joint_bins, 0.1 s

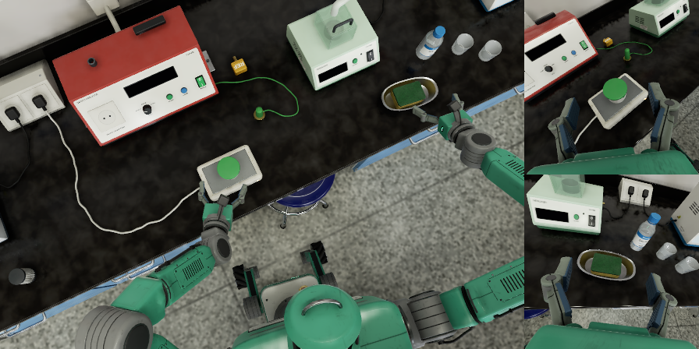R joints 168 58 -10 113 37 13 84, 560 -544 165, 83 2 -55, 2 -100 0, 105. L joints 154 12 30 137 24 38 143, 488 112 198, 79 -29 -54, -35 -94 0, 100. Torso joints 226. Base. Camera 265 52 1389, 19 -4 -98, -28 -96 -1

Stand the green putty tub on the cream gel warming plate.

128 128 128 128 128 128 128 230 130 129 128 129 129 127 127 219 128 128 128 128
